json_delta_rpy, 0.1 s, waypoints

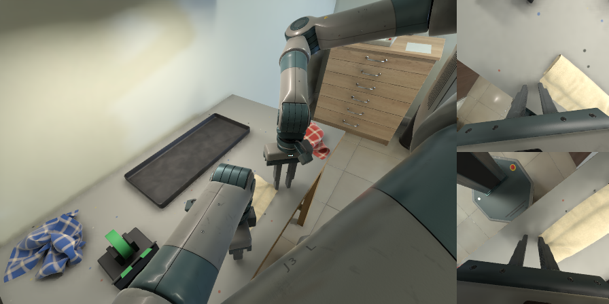R 359 74 805, -1 0 -100, 72 69 -1, 28. L 355 334 805, -1 0 -100, 73 -69 0, 29. Base. Camera 194 531 1378, 48 -56 -67, -79 -61 -5

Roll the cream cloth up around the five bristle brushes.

{"right": {"position": {"x": 4.8, "y": -6.3, "z": 20.5}, "rotation": {"roll": 0.0, "pitch": 0.0, "yaw": -10.7}, "grip": 0.23}, "left": {"position": {"x": 6.7, "y": 5.7, "z": 20.2}, "rotation": {"roll": -0.1, "pitch": 0.1, "yaw": 10.7}}, "base": {"forward": 0.0, "left": -0.2, "turn_left": 0.0}}
